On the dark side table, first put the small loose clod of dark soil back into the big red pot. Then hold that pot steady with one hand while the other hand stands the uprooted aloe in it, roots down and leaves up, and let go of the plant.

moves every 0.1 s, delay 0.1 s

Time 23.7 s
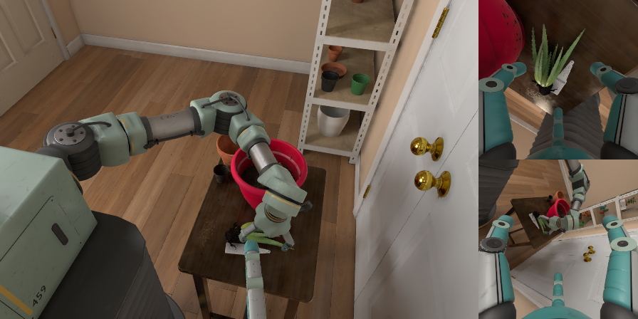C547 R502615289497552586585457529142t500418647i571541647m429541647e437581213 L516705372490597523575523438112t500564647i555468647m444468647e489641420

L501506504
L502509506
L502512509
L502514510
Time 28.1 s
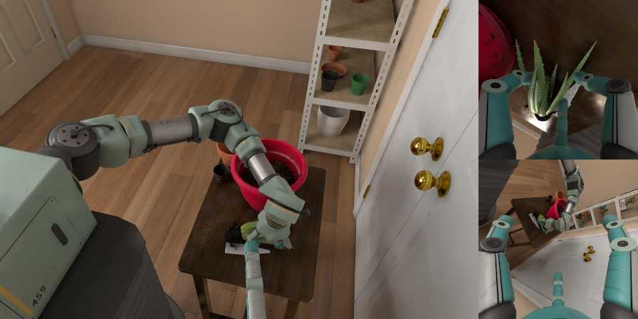C547 R502614289497552586585457529142t500418647i571541647m429541647e437581213 L518722378490597522575522437061t500537644i535475641m466491644e486650422

hold
hold
Li473523486m524500493
hold
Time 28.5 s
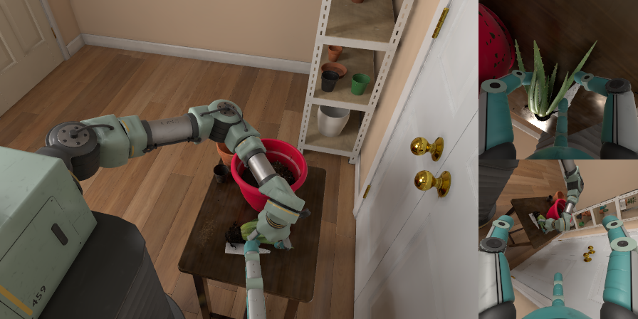C547 R502615289497552586585457529142t500418647i571541647m429541647e437581213 L518722378490597522575522437061t500537644i535476641m466491644e486650422

hold
hold
Li473523487m524499493
hold
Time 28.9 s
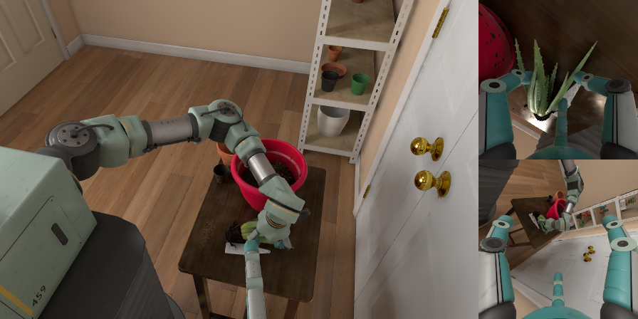C547 R502614289497552586585457529142t500418647i571541647m429541647e437581213 L518722378490597522575522437061t500537644i536476641m467491644e486650422

hold
hold
hold
hold
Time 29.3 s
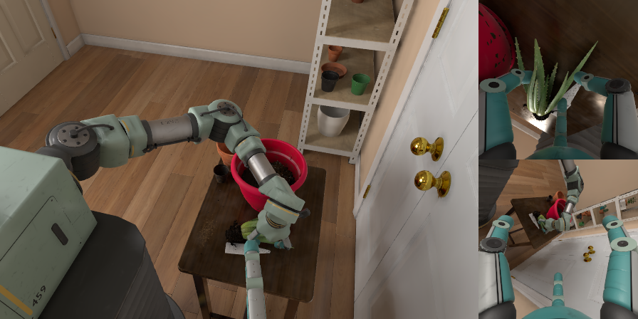C547 R502614289497552586585457529142t500418647i571541647m429541647e437581213 L518722378490597523575522437060t500536644i537476641m467490644e486650422

Lt500480492i472524488m524499493
hold
hold
hold
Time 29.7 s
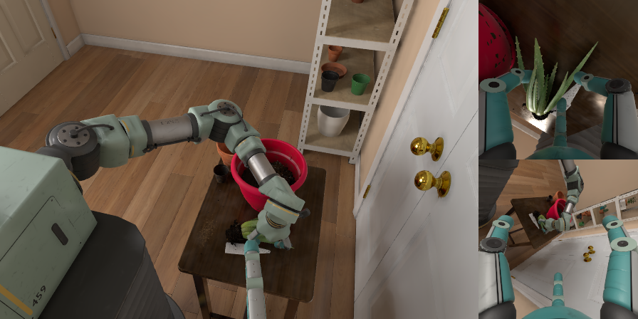C547 R502614289497552586585457529142t500418647i571541647m429541647e437581213 L518722378490597523575522438061t500536644i538476642m468489644e486650422

hold
hold
hold
hold
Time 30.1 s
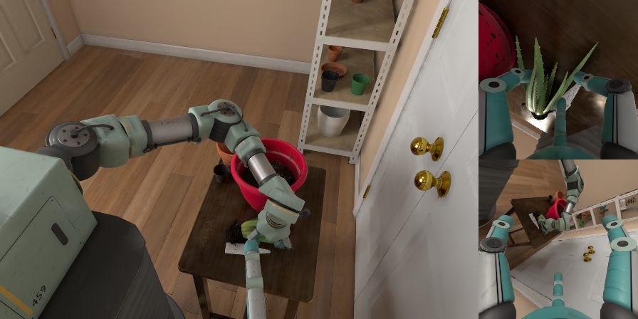C547 R502614289497552586585457529142t500418647i571541647m429541647e437581213 L518723378490597523575522438061t500536644i538476642m469489644e486650422

hold
hold
hold
hold
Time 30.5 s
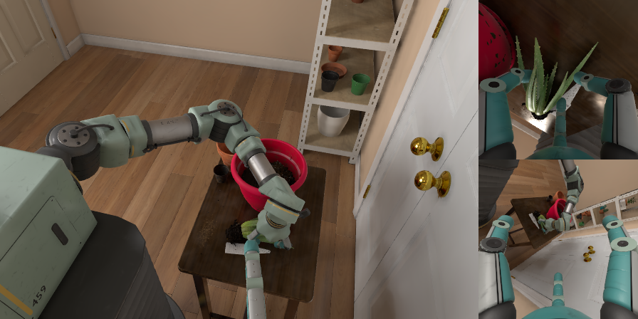C547 R502614289497552586585457529142t500418647i571541647m429541647e437581213 L518723378490597523575522438061t500536644i538476642m469489644e486650422

hold
hold
hold
hold
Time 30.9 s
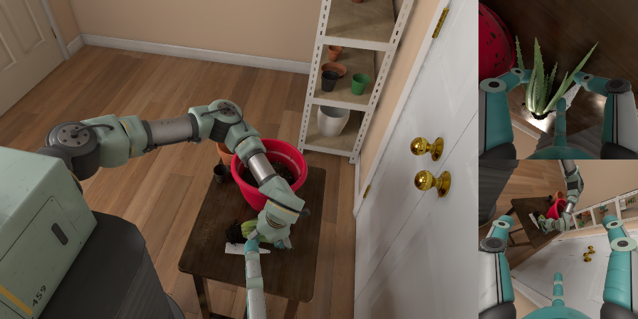C547 R502614289497552586585457529142t500418647i571541647m429541647e437581213 L518723378490597523575522438061t500536644i538476642m469489644e486650422

hold
hold
hold
hold
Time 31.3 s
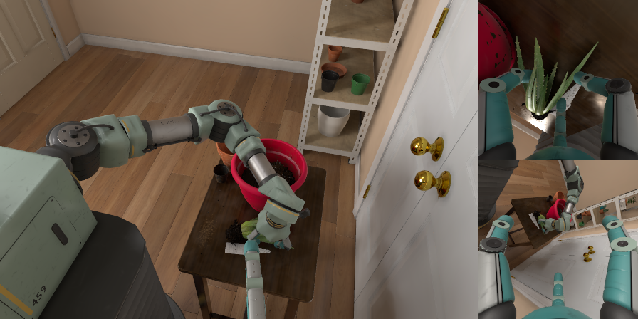C547 R502614289497552586585457529142t500418647i571541647m429541647e437581213 L518723378490597523575522438061t500536644i538476642m469489644e486650422

hold
hold
Li470523488m522501492
hold
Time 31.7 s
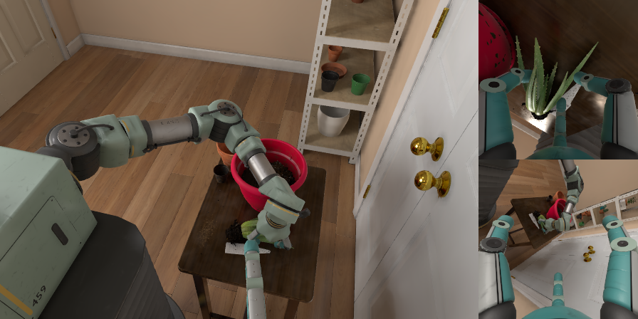C547 R502614289497552586585457529142t500418647i571541647m429541647e437581213 L518723378490597523575522438061t500536644i538476642m469489644e486650422

hold
hold
hold
hold
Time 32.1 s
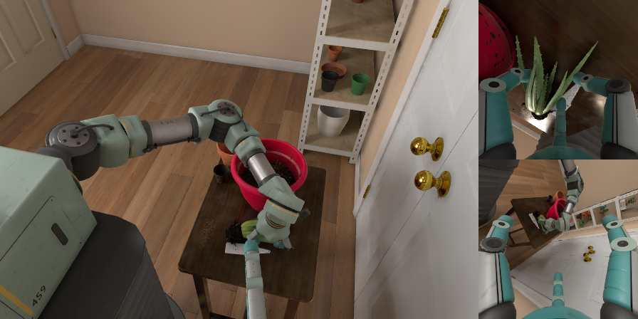C547 R502614289497552586585457529142t500418647i571541647m429541647e437581213 L518723378490597523575522437060t500535643i539476643m469489644e486650422

hold
hold
Li468522487m521500492
hold
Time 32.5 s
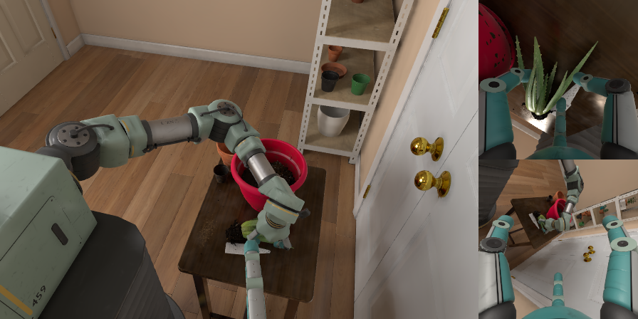C547 R502614289497552586585457529142t500418647i571541647m429541647e437581213 L518723378490597523575522437060t500535643i539476643m469489644e486650422

hold
hold
hold
hold
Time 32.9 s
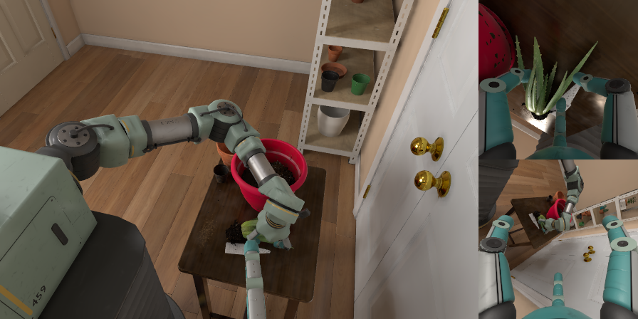C547 R502614289497552586585457529142t500418647i571541647m429541647e437581213 L518723378490597523575522437060t500534643i539476643m469489644e486650422

hold
hold
hold
hold
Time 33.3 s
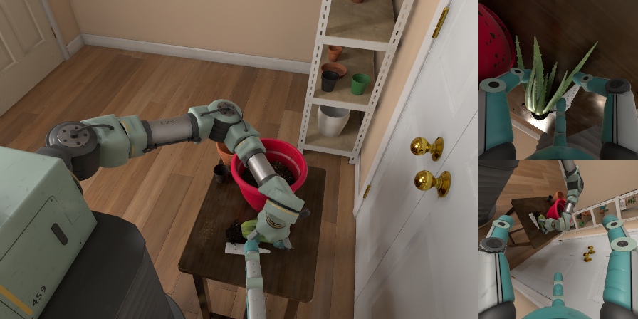C547 R502614289497552586585457529142t500418647i571541647m429541647e437581213 L518723378490597523575522437060t500534643i539476643m469489644e486650422

hold
hold
hold
hold
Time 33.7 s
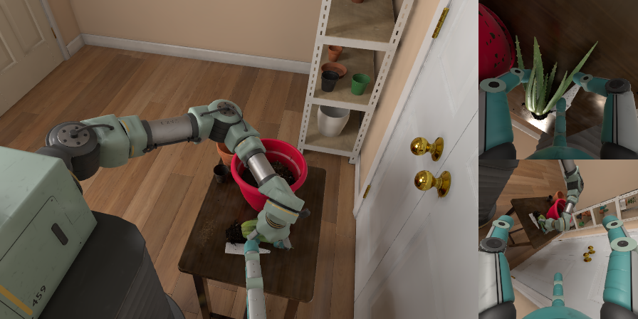C547 R502614289497552586585457529142t500418647i571541647m429541647e437581213 L518723378490597523575522437060t500534643i539476643m469489644e486650422

Rt500507500i494496500m506496500 L499497497t501483493i468522487m521499492
Rt500512500i490494500m510494500 L499493494
Rt500511500i490494500m510494500 L499487488
R498499500t500509499i491495499m509495499 L498480482
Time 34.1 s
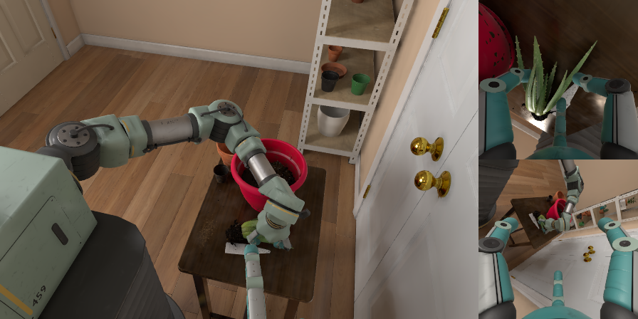C547 R502615289497552586585457529130t500427647i563536647m437536647e437581213 L518722377490597523575522437059t500534643i539476643m470489643e486650422

R497502504500501500500t500506500i491495500m509495500 L498468478500501499500
R496506510501503500500t500505500i490495500m510495500 L498455477499502497500
R494515522501505500500t500506500i490494500m510494500 L498443479498504495500
R491523534502508500500t500507500i490494500m510494500 L498435482498505494500t501484494i467521487
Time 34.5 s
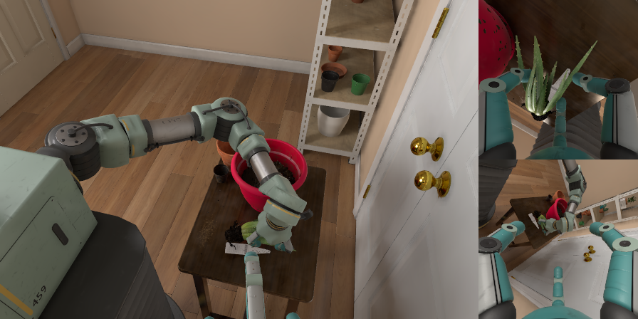C547 R502616291498551586586457527108t500435647i552530647m448530647e437581213 L518712370492597522574521436059t500534643i539476643m470489643e489646419

R489530545502510500500t500508500i490494500m510494500 L497431484497505493500e505466499
R488534551503512500500t500508500i490494500m510494500 L497430485497506492500e503466500
R488537554503513500500t500508500i490494500m510494500 L497430487495509489500
R487538555503513500500t500508500i490494500m510494500 L497431491494513484500
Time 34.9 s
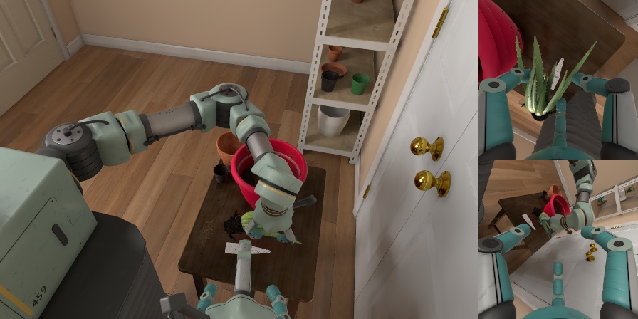C547 R499626305508549587588457517083t500445647i541523647m459523647e438581213 L517690365502598519571512431059t500533643i539476643m469489643e490635419

R487538556503513500500t500509500i495498500m505498500 L497436496492516480500
R487537556503513499500t500511500i495498500m505498500e529513525 L496442501491518477500
R487537556503513499500t500512500e534521527 L497448504490519476500
R487538555503514499500t500503499i493496498m507496498e539534528 L497453506490520475500
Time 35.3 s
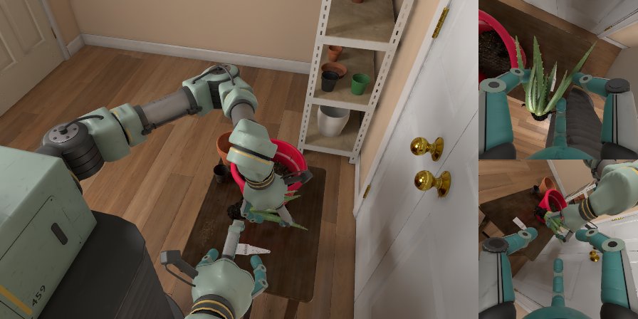C547 R496638324521546586590456502065t500456647i533520647m467520647e445584218 L517669363527596507558490419059t500533643i539476643m469489643e487624425

R487539555503514500500t500513497i481489494m519489494e544550528 L498456507490520475500
R488539555503513500500t500504499i496497499m504497499e547566530 L498459509490520475500t501485495
R487540554502513500500t500513498i490494497m510494497e546578536 L499461513490519475500
R487538555503513500500t500497502i511506503m489506503e542589542 L500465519490519475500
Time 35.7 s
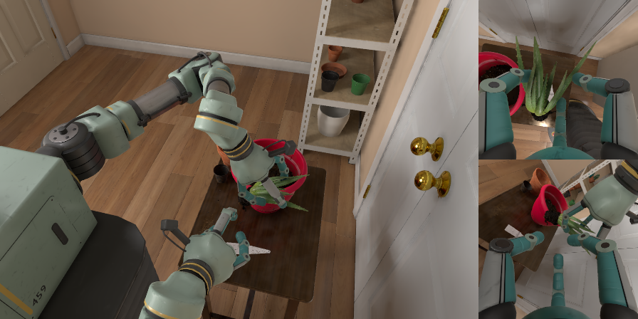C547 R493652343533543584589456487041t500466645i522513644m478513644e459597228 L518655365553584487532467411059t500533643i539476643m469489643e477623437

R487537554503513500500e534598548 L502471529490519475500e460510533
R488536553503513499500e525603554 L503479539491519476500e414510551
R488536553503513499500e512610561 L505489548492516479500t500491493i472515482m517505495
R488536553503513499500t500499500e498613566 L505497555492514482500
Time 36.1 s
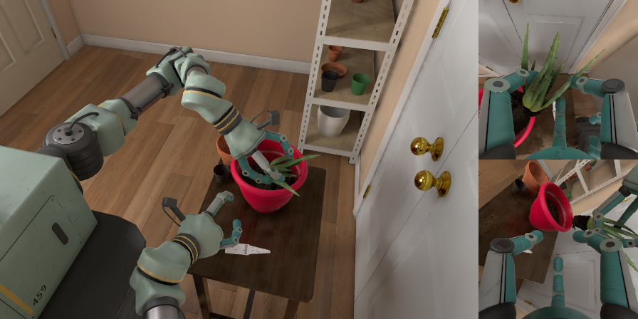C547 R490663359543542580587457475055t500464647i530518646m470518646e471627243 L519646372567568469506454411046t500526641i534481642m473489642e458628453

R487536555503513499500e486606571 L506503558493512485500
R489536554503513499500e474597572 L507506558494511487500i476516485m518501495e430490516
R496533549503511499500e473571564 L508508555494509488500t500491496i478517487m520499494
R504528543502509500500 L508506551495508488500
